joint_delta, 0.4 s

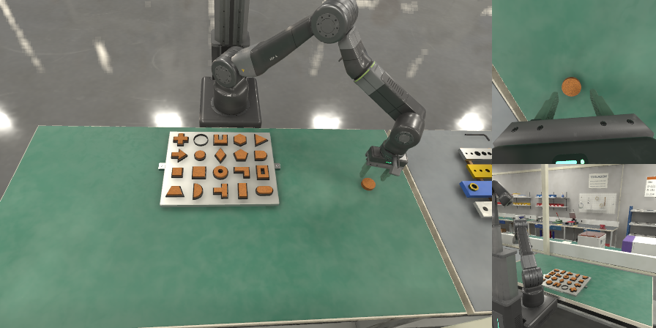R joints -55 54 59 0 67 67, 478 477 62, 0 -1 -100, -21 -98 1, 61. Torso joints 421. Base. Camera 1004 -47 853, -59 9 -80, 6 100 7

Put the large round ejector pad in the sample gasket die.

R497507488501503502500
